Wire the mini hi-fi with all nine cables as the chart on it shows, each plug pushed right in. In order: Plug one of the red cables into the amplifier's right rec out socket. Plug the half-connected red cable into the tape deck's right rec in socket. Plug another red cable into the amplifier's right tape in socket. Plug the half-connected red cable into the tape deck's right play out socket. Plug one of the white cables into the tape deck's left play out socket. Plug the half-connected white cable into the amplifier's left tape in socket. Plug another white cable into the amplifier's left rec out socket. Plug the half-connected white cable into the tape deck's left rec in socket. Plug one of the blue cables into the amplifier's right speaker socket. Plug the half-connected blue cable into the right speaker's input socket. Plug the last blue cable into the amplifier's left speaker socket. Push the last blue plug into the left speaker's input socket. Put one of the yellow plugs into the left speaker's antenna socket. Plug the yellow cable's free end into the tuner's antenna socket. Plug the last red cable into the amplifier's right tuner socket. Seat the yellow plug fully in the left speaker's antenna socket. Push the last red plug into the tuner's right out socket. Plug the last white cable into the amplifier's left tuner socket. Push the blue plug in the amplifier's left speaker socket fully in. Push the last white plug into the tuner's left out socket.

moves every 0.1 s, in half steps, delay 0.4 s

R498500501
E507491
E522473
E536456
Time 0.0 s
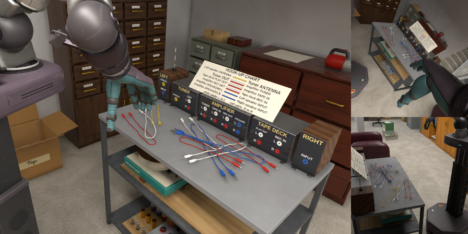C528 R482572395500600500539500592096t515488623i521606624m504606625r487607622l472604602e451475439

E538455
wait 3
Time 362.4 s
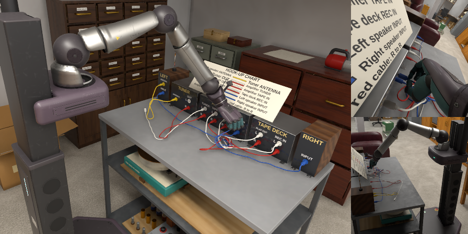C528 R583656537521596520569500428000t517537607i519554608m506544574r490541566l479540559e496540527

R510494521t501506497i502492495r500500498l500500499
hold
Rt501507496i501491495m500500499
hold
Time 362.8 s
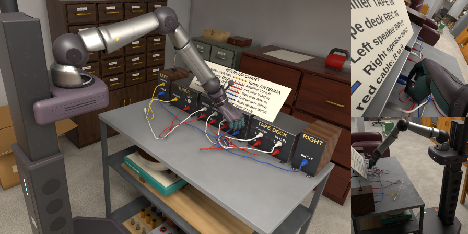C528 R584656538520596519568500427000t517537606i519554609m507544572r490541564l479540558e497541526

Rt501509495i501490494m500500499l501500499
hold
R509494520t501507496i501492495
R505496513t499503499i499497498l499500500
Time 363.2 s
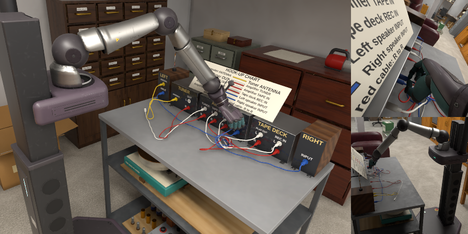C528 R584656538520596519568500427000t517537606i519553608m507544570r490541562l478540557e498542526

R499498501t500499500i500501500l499500501
R499498499t500496500i500503500
R499498499t500494500i499505500
R499498499t500492500i498513499m500500502r500500502l501500501
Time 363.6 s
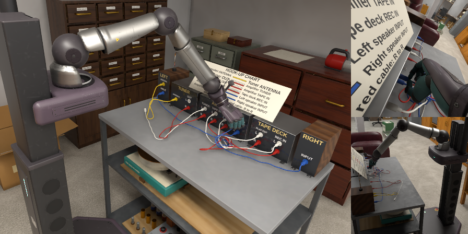C528 R584656538520596519568500427000t517537606i519554608m507544570r490541562l479540556e498542526

R497496497i498514500l501500502
R496492496i499509500m500500502r500500502
R493484496i500501500m500500503r500500502
R480466500i500497500l500500501
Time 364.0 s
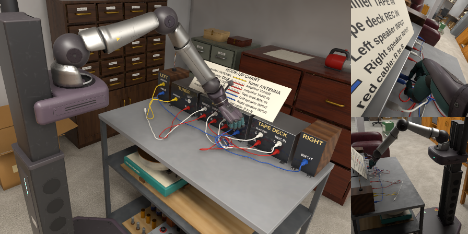C528 R584656539520596520569500428003t517533606i518557607m507544570r490541562l478540557e497541527

R461450506e472446515
R428438520500498500500e451424531
R400434535e433414541
R378438552499496501500e419414550
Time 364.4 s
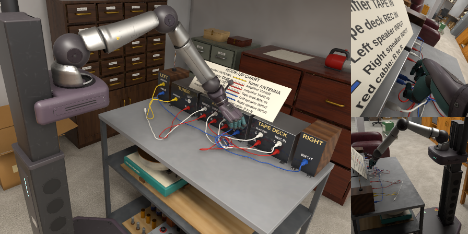C528 R584655538521596520569500428013t517528606i517568608m507544573r490540565l479539559e497540526

R363446562499496501500
R356454570499494501500
R352464574499492501500
R353472575499488501500
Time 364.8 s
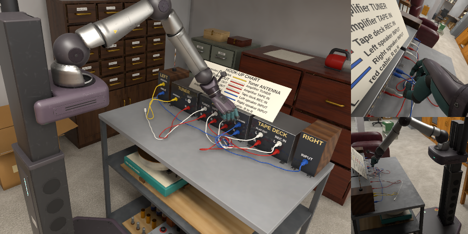C528 R573645542521596520569500428012t517528606i517566608m507544574r490541566l479539559e490529530

R353480575499482501500e408458542
R353488575499474501500e405464542
R353496575499468501500e405472542
R356502575499460501500e407480539
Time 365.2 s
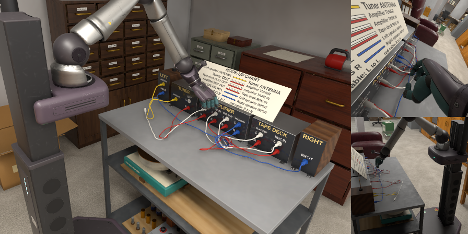C528 R550638553519596520572500431012t517528606i517566608m507544574r490541566l479539559e476517538

R357510574499454501500e407488539
R361516572499448501500
R366522571500444503500
R368526568501440501500
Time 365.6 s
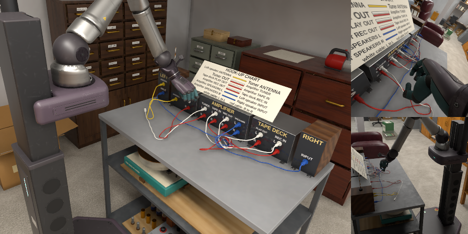C528 R527636565516596522581500441012t517528606i517566608m507544574r490541566l479539559e461511545

R373532566501438501500
R377534562499438501500
R387536558499442501500
R403532552500452500500
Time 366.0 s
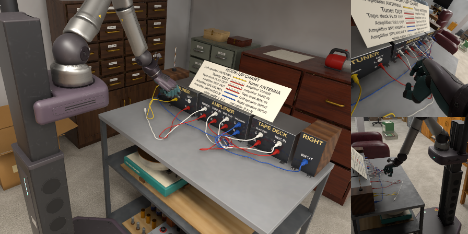C528 R507639576510596524593499463012t517528606i517566608m507544574r490541566l479539559e446509551

R422530541501460501500
R445526528501472501500
R468522516
R483514506500492500500
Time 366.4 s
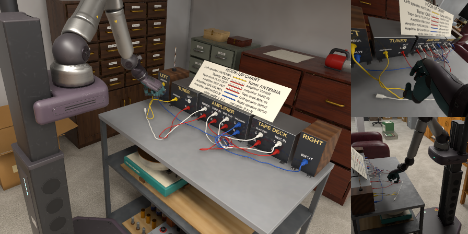C528 R485645588500597526600500499012t517528606i517566608m507544574r490540566l479539559e438511555

hold
hold
hold
hold
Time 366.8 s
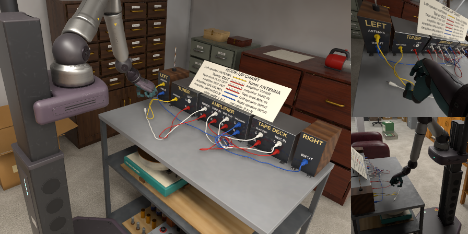C528 R477649593496597526599500513012t517528606i517566608m507544574r490540566l479539559e438514557

hold
hold
R503498497
hold
hold
R501498496
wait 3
R499500510
R496504521
R494516538
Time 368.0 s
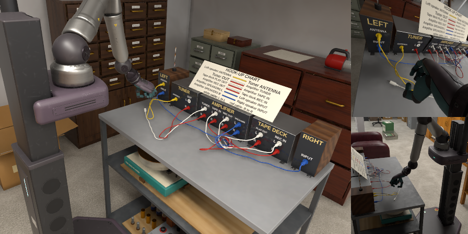C528 R476650593496597525599500514012t517528606i517566608m507544574r490540566l479539559e439515558

R491532547
R492558543
R494578530
R496590516
R499590504
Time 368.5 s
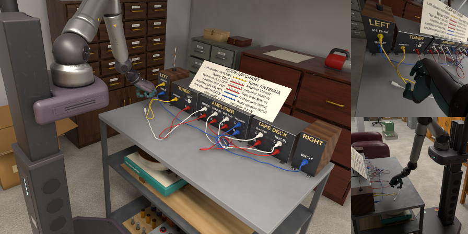C528 R476650596496597525599500514012t517528606i517566608m507544574r490540566l479539559e437516559

R500578500503502500500
R500564497
R500544497
R500528497
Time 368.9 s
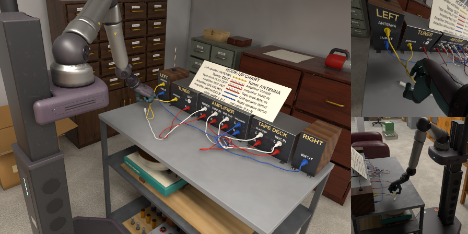C528 R475661602496597525599500514012t517528606i517566608m507544574r490540566l479539559e437527565

hold
hold
hold
Ri500500501
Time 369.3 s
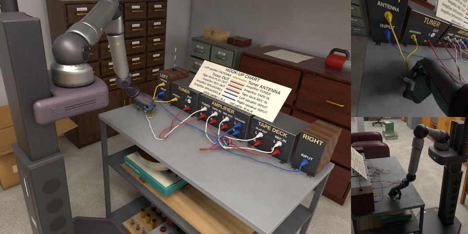C528 R475672602497597526599500514012t517528606i517566608m507544574r490540566l479539559e440537569

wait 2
R498504496t501504501i500496501
R497506497
R497508497t500504500i500495500
Rt500503500i500499500
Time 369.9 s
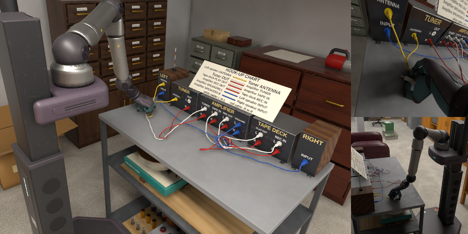C528 R475674602497596526599499514011t517528606i518565607m507544574r490540566l479539559e440539569

Ri500501500
Rt500499500i500499500
Rt500501499i501495499m500500499
Rt501507496i502490496m500500497r500500497l500500498
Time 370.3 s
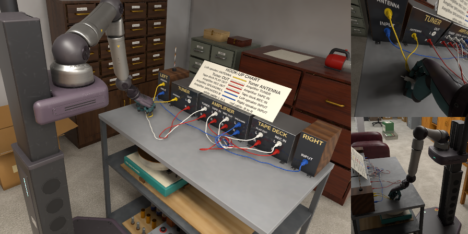C528 R475674602497596526599499514006t518532606i518562608m507544574r490540566l479539559e440539569

Rt502513494i503485493l501500497
R496504496t501513493i502486493m500500497r500500497
R496496496t501513494i501487494m500500497r499500497l501501498
R497490497m500500497l500500498
R498484496t502513493i500486493m500500497r500500497l500500498
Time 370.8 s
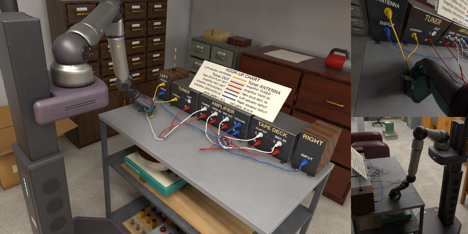C528 R476674602497596526599499513002t518535604i519559606m507544573r490541565l479539559e440539569

R500476494t501514492m500500497l500500498
R504456490500504500500i502485492m500500497r500501497l500501498
R512436481500512500500
R526420464500526500500t502515492i503484491m500500497l500501498
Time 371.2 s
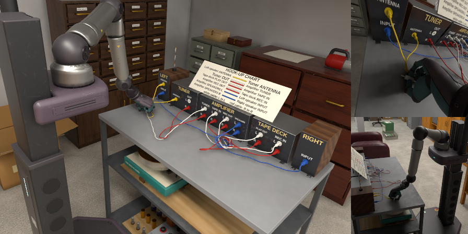C528 R475674602497596526599500514000t518537605i520558606m507544569r490540561l479540555e440539569

R543412444500542500500t502515491m500501498r500501498
R559420429500556500500
R572432425500566500500
R586446433500570500500r499501499l500501499
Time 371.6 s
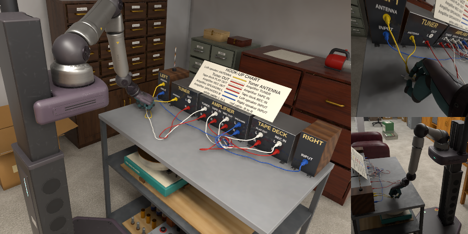C528 R476669601497597526599500512000t518537605i518557607m507544565r490541558l478541553e439533568

R598458447499572501500
R611470468499570501500
R620480485499568501500
R622496503499562501500
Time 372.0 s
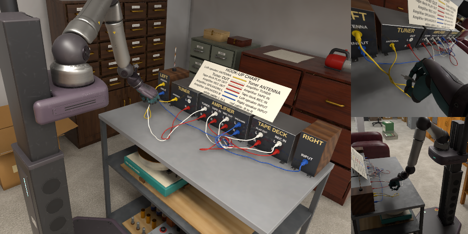C528 R484656592504596526599500485000t518537606i518557608m507545563r490542556l478541551e438522563

R619510517500554500500
R602524526500540500500
R581530531501526501500
R554528527
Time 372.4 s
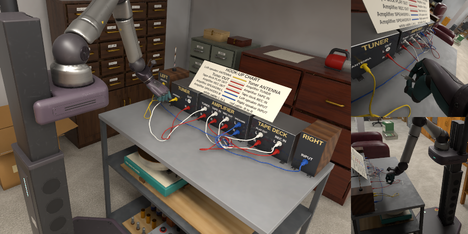C528 R501650586514596523586500449000t518537606i518557608m507545563r489543555l478542551e449520558

R534522519
hold
hold
hold
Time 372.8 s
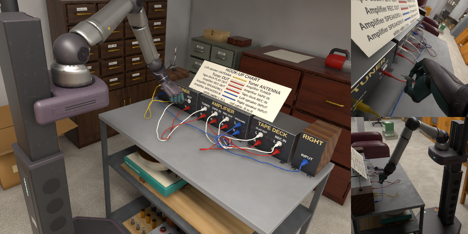C528 R519653590518597518571500429000t518537606i518557608m507545563r489543555l478542551e463530557

hold
hold
hold
R507500507
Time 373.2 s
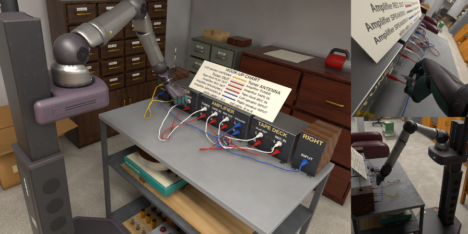C528 R523656592518597518569500428000t518537606i518557608m507545563r489543555l478542551e466535558

R516500515499500501500
R523500522497500503500
R525500524496500504500
R522500521
R520498517
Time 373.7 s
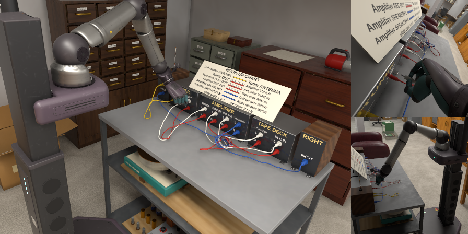C528 R523656593518597518569500428000t518537606i518557608m507545563r489543555l478542551e466535558

R517498514
R514498511
R510498507
hold
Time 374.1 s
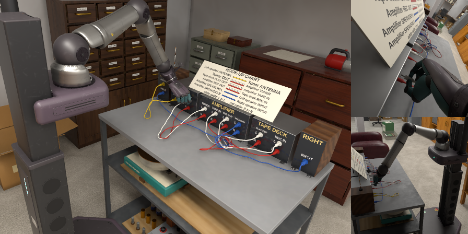C528 R527656597517597516569500428000t518537606i518557608m507545563r489543555l478542551e469539557

hold
hold
R509496508t503518489i504482488e496506504
R512494514t503520487i504480486
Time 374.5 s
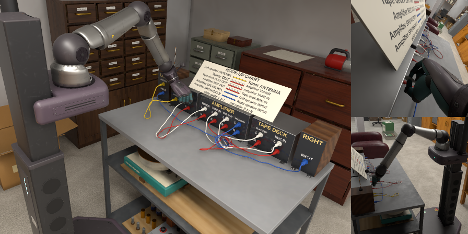C528 R529656599516597516569500428000t517537606i518557608m507545563r489543555l478542551e470541557

R515494519i505480485
R513494518
R515494519
R516494518
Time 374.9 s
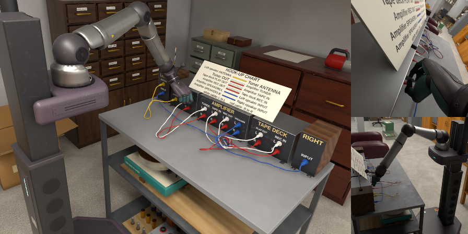C528 R529656599516597516569500428000t517537606i518557608m507545563r489543555l478542551e470541557

hold
hold
hold
hold
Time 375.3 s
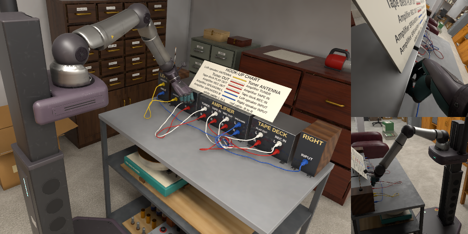C528 R530656600516597515569500427000t515538605i518557608m507545563r489543555l478542551e470543558

R503496503t505515491i504483490
R501498499t501505497i501494497
R500498497t500499500i500501500
Rt500497500i500503500
Rt500495502i499504500
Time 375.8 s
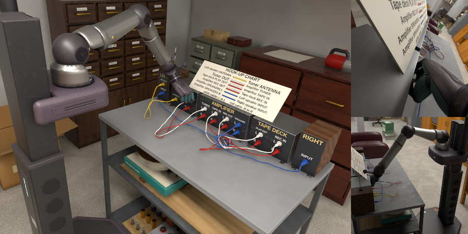C528 R531656601516597516569500427000t515538605i518557608m507545563r489543555l478542551e470544558

R494500492
R480498475504500496500t500498500i500502500
R465496461508500491500t502499499m500499504r500499502l500499501
R468494464m500500506r500498506l501497503
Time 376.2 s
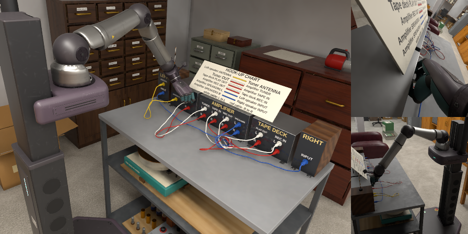C528 R532656601517597516569500428002t514535605i518560608m507545563r489543555l478542551e470543558

R480496475t502499500m500500506r500499505l501498506
R493498487m500500506r500499507l501499503
Rt501499501m500499505l500500502
Rr500500504l500500502
